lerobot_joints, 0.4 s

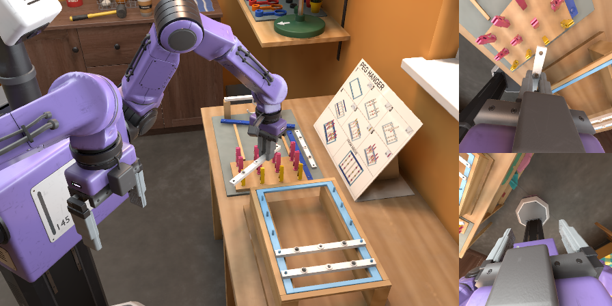R joints 150 36 74 107 100 120 -154, 345 -97 424, 0 0 -100, 0 -100 0, 94. L joints 151 -1 -48 123 45 -49 24, 328 487 158, -1 0 -100, 98 -18 -1, 15. Torso joints 697. Base. Camera 752 -411 910, -42 68 -60, 86 51 -2
{"right_j1.pos": 150.4, "right_j2.pos": 35.9, "right_j3.pos": 73.7, "right_j4.pos": 107.0, "right_j5.pos": 100.3, "right_j6.pos": 120.4, "right_j7.pos": -153.8, "right_grip.pos": 100, "left_j1.pos": 151.3, "left_j2.pos": -0.8, "left_j3.pos": -47.6, "left_j4.pos": 122.8, "left_j5.pos": 44.9, "left_j6.pos": -49.2, "left_j7.pos": 24.3, "left_grip.pos": 16, "t1.pos": 696.9, "forward.pos": 0.0, "left.pos": 0.0, "turn_left.pos": 0.0}

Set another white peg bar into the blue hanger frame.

{"right_j1.pos": 150.3, "right_j2.pos": 35.9, "right_j3.pos": 73.7, "right_j4.pos": 107.0, "right_j5.pos": 100.3, "right_j6.pos": 120.4, "right_j7.pos": -153.8, "right_grip.pos": 100, "left_j1.pos": 146.2, "left_j2.pos": -1.7, "left_j3.pos": -35.9, "left_j4.pos": 109.8, "left_j5.pos": 43.0, "left_j6.pos": -54.0, "left_j7.pos": 21.2, "left_grip.pos": 9, "t1.pos": 697.0, "forward.pos": 0.0, "left.pos": 0.0, "turn_left.pos": 0.0}
